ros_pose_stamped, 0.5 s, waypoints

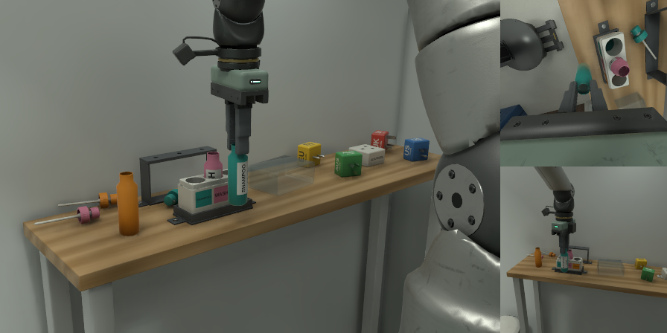R 541 -137 138, 1 0 -100, 98 -21 1, 20. Camera -118 373 343, 75 -61 -28, -63 -78 1
pose: {position: {x: 0.5407, y: -0.1369, z: 0.1377}, orientation: {x: 0.776, y: 0.630, z: 0.002, w: 0.002}}
gripper: {position: 0.0199}

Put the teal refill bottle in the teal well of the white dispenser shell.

pose: {position: {x: 0.6057, y: -0.1039, z: 0.1806}, orientation: {x: 0.714, y: 0.700, z: 0.000, w: 0.000}}
gripper: {position: 0.0159}
